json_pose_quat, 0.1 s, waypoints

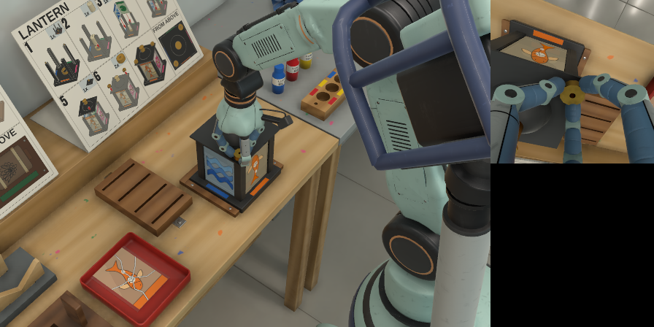R 349 -156 169, 0 0 -100, 48 88 0, 19, tips 0 -17 146, 16 8 146, -15 10 146. Base. Camera 59 656 1099, 22 -63 -74, -94 -33 0
{"arm": {"position": [0.349, -0.156, 0.169], "rotation": [0.000, -0.249, -0.969, 0.001], "gripper": 0.019, "thumb": [0.000, -0.017, 0.146], "index": [0.016, 0.008, 0.146], "middle": [-0.015, 0.010, 0.146]}, "base": [0.000, 0.000, 0.000]}

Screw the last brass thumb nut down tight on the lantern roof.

{"arm": {"rotation": [0.001, -0.561, -0.828, 0.001], "gripper": 0.004, "thumb": [0.000, -0.001, 0.138], "index": [-0.007, -0.002, 0.133], "middle": [0.004, -0.004, 0.134]}}
